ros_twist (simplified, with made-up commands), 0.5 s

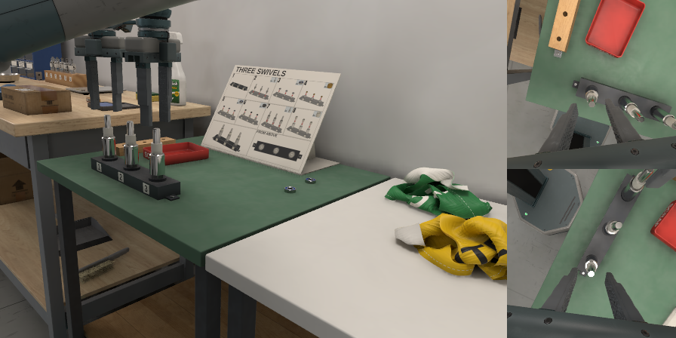R 497 -132 169, 0 0 -100, 91 40 0, 54. L 481 88 170, 0 0 -100, 50 -86 0, 54. Base. Camera 47 -940 323, 65 71 -28, 74 -67 4

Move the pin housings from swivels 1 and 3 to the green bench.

right_twist: {linear: {x: -0.001, y: 0.000, z: -0.127}, angular: {x: 0.00, y: 0.00, z: 0.00}}
right_gripper: {position: 0.054}
left_twist: {linear: {x: 0.001, y: 0.001, z: -0.126}, angular: {x: 0.00, y: 0.00, z: 0.00}}
left_gripper: {position: 0.054}
cmd_vel: {linear: {x: 0.000, y: 0.000}, angular: {z: 0.000}}
